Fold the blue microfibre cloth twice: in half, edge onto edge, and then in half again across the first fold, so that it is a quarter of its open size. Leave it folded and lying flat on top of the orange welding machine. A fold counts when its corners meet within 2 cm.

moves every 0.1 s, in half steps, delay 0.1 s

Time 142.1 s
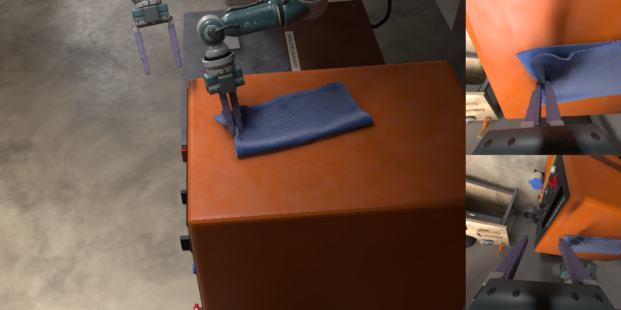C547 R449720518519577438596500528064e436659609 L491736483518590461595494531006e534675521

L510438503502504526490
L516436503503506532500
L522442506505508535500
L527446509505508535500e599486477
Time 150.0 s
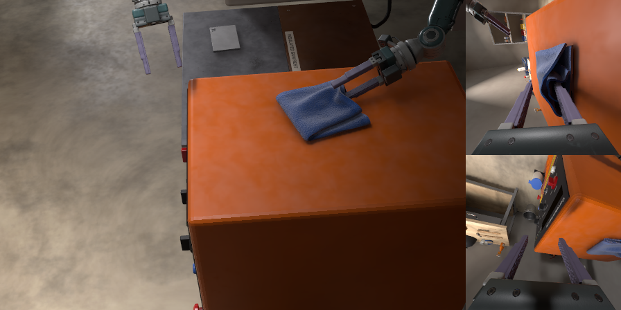C547 R449720518519577438596500528064e436658609 L548729504411537475535593511045e619679564

L496500518
L497500514
L497500508
hold
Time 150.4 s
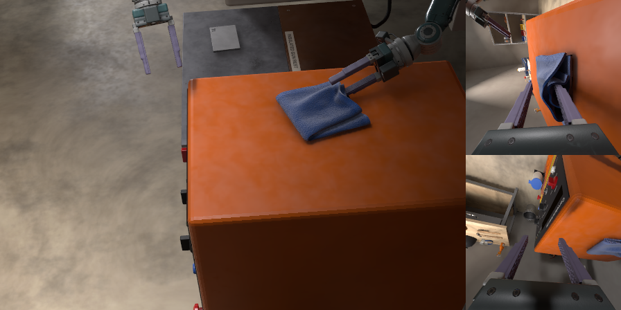C547 R449720518519577438596500528064e436658609 L547729507411537474536593511045e620678566

hold
L497500508
L495500516
L496500518
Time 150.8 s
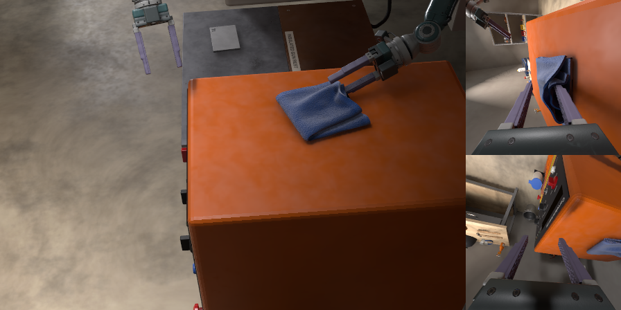C547 R449720518519577438596500528064e436658609 L547729508411537475536593511045e620678567

L497500516
L497500512
L497500510
hold
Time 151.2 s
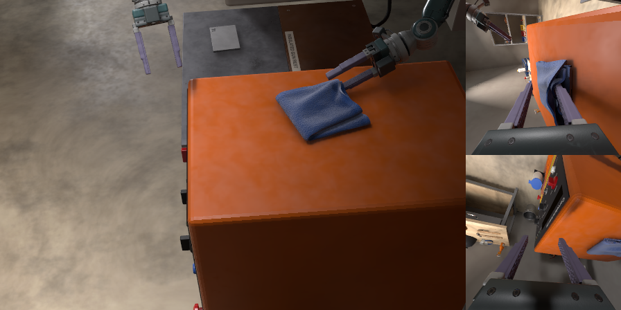C547 R449720518519577438596500528064e436658609 L546729511411537474536593511045e620678569

L500500502
hold
hold
L510500501
L522498500
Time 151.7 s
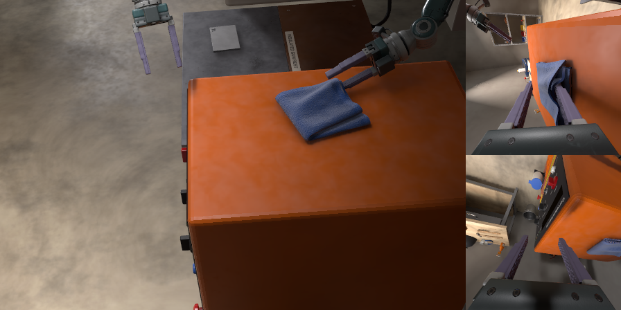C547 R449720518519577438596500528064e436658609 L547729512411537474536593511045e620677570

L536496499
L548494499
L551492491
L548492480
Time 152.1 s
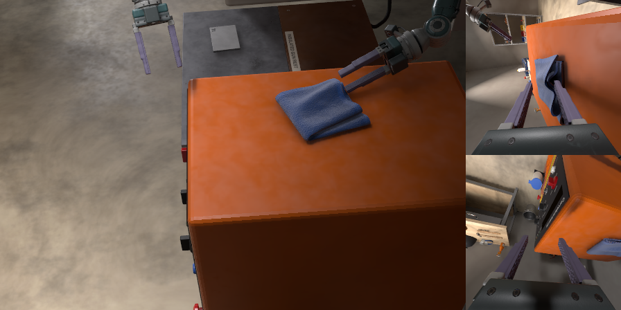C547 R449720518519577438596499529064e436658609 L556727511411537474536593511045e621676572

L535494467
L524496454
L516498455
L512498461
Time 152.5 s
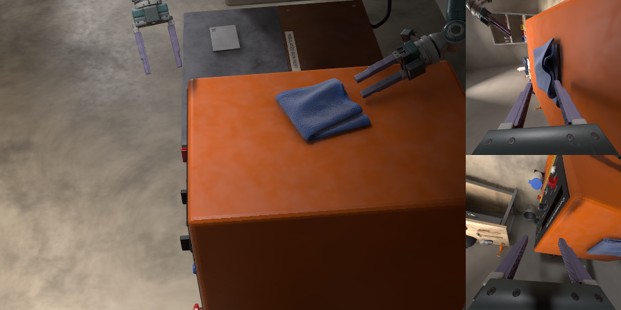C547 R449720518519577438596500528064e436658609 L562726503411537475536593511045e620676568

L509498471e494510481
L506500478e493512489
Le496508496
L502500498
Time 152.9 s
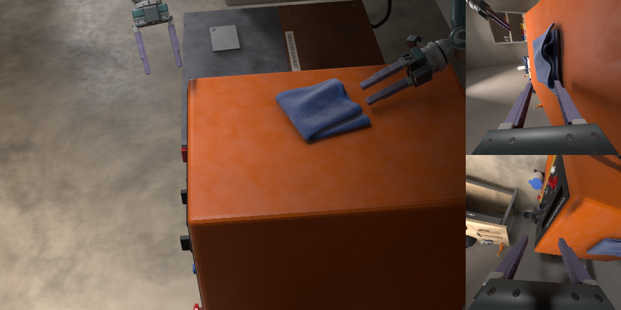C547 R449720518519577438596500528064e436658609 L563726498411537475535593511045e619679562

hold
L500500500
L498502500500500502500
L496502498497500512500
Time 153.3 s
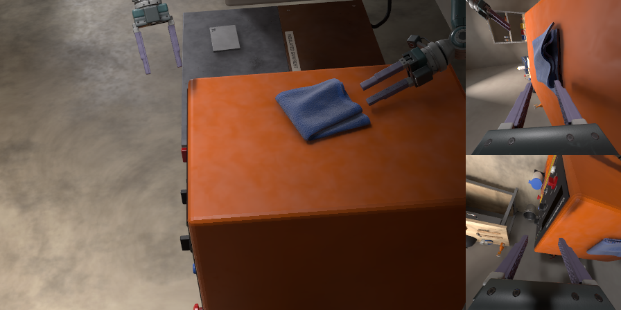C547 R449720518519577438596500528064e436658609 L564726498411537475535593511045e619679563

L494502495494500524500e476548500
L488502495491500527500
L482502494494500524500e464554497
L477502492497500514500e470540499
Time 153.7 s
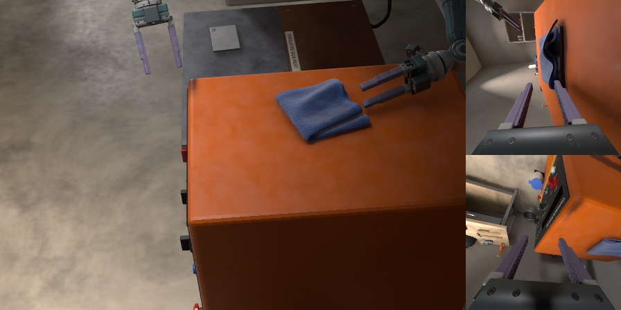C547 R449720518519577438596500528064e436658609 L562727497406521473520598506045e615687562

L473502491e482522498
L474502494
L476500494
L482500494
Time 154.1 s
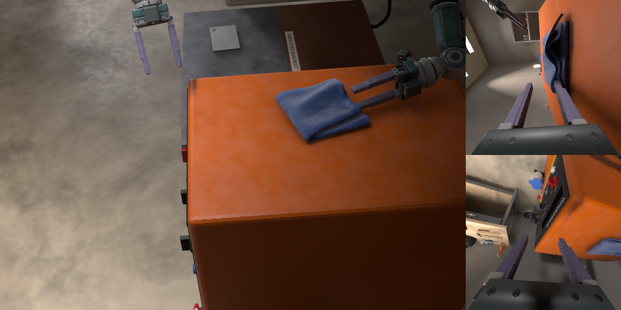C547 R449720518519577438596500528064e436658609 L556727495405517473516599506045e610693561

L490500497
L496500500
hold
hold
L501498494
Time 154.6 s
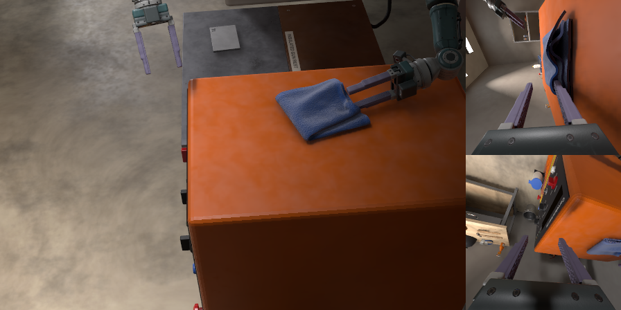C547 R449720518519577438596500528064e436658609 L554727495405517473516599506045e610693561

L503496488
L503494484
L506492482
L506492480
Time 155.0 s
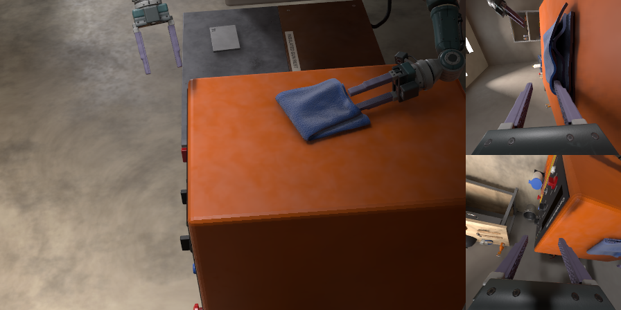C547 R449720518519577438596500528064e436658609 L555726492405517473516598506045e610693559

L506492480
L503496484
L503498490
hold
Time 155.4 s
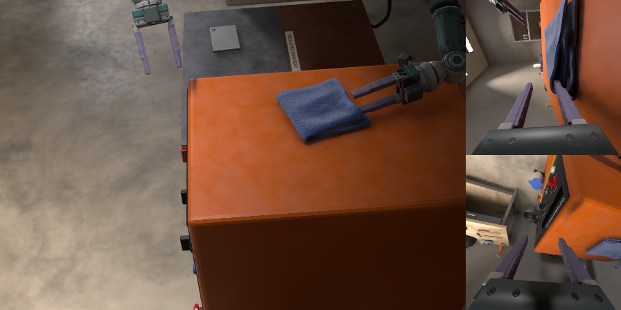C547 R449720518519577438596500528064e436658609 L556725489405517473516599506045e610692555

L502500498
hold
hold
hold
L506500501
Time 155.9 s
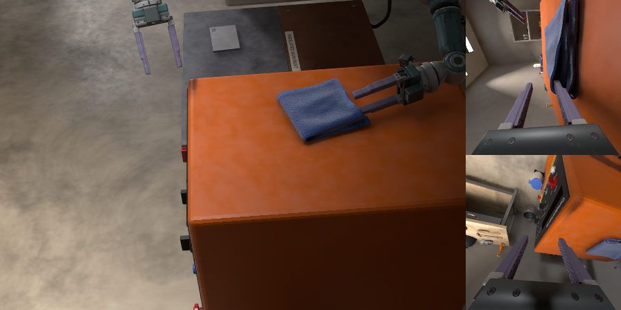C547 R449720518519577438596500528064e436658609 L556725488405517473516599506045e610692555

L512498501
L518498502
L522500504
L528502507e497506506
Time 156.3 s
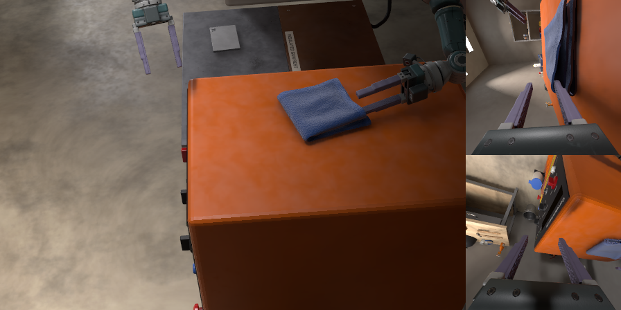C547 R449720518519577438596500529064e436658609 L559724489405517473516599506045e610692555

L529500509e495510510
L535494517500500498500e506498517
L538486526503500492500e519482528
L533478533506500482500e534462541
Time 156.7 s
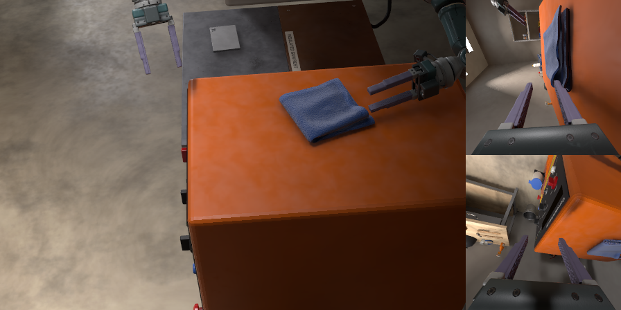C547 R449720518519577438596499529064e436658609 L567723492406520473519598507045e612691559

L524470538506500474500e541444550
L514468540507500472500e539436550
L506470539506500474500e528446545
L503472532506502478500e519454536
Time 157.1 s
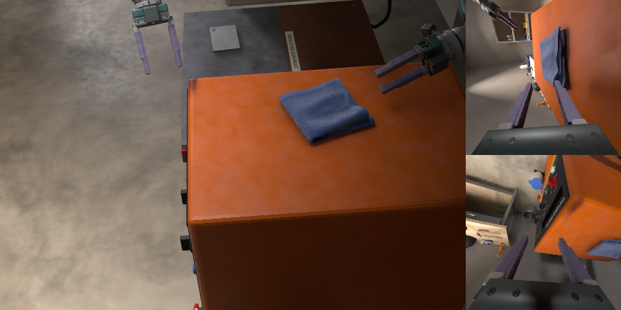C547 R449720518519577438596499529064e436658609 L571717501412540474538592511045e620679570

L502476526506502482500e514460525
L500484520503500488500e508472519
L501488514503500492500
L499492508
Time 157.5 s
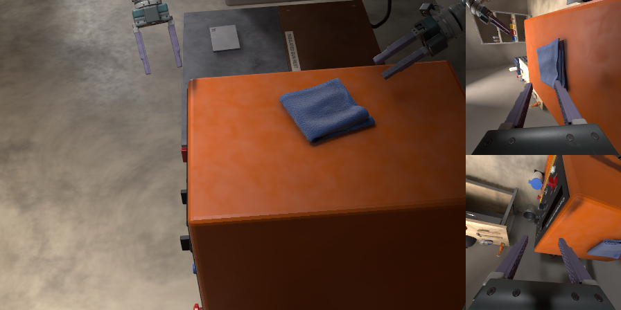C547 R449720518519577438596499529064e436658609 L571713505417550476548587514045e622672574

hold
L500500500
hold
hold
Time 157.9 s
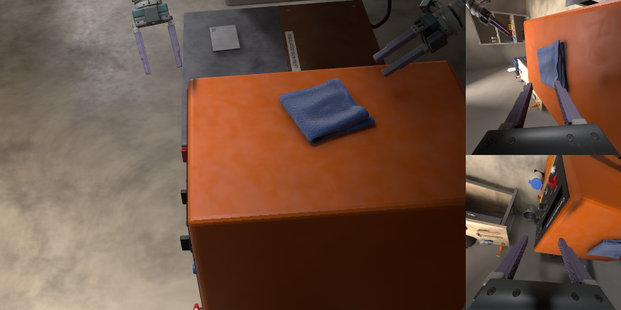C547 R449720518519577438596500528064e436658609 L571712505417550476548587514045e622671574

hold
hold
hold
hold
